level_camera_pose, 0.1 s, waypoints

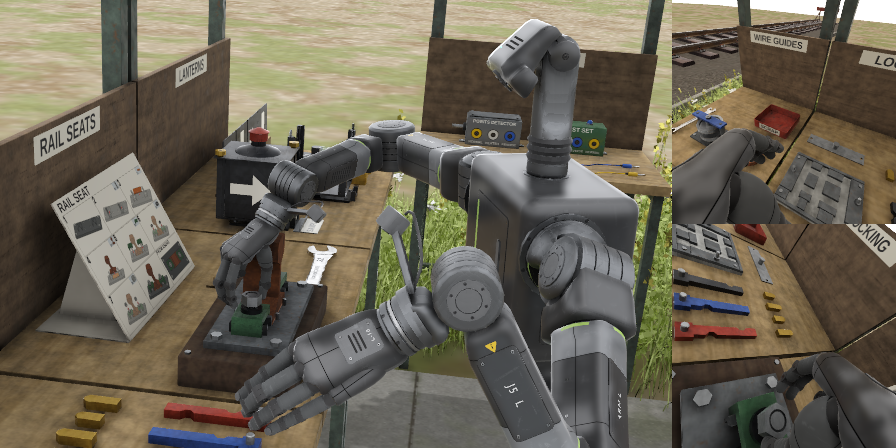R -122 653 1542, 0 100 0, -79 0 -61, 48, tips 15 14 125, 24 77 125, 6 77 126, -10 40 65, -21 39 59. L -16 474 885, -39 77 51, 79 0 61, 96, tips 15 12 123, 21 -106 124, 4 -106 125, -13 -107 122, -28 -104 102. Base. Camera 794, 2 31 95, 100 -6 0
R469663636500600500421500439048t500500500i500500500m500500500r500500500l500500500 L496619471461577551579500561096t500500500i500500500m500500500r500500500l500500500 B500500500

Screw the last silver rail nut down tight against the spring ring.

R470663635501600499421500439046t500503500l501500499
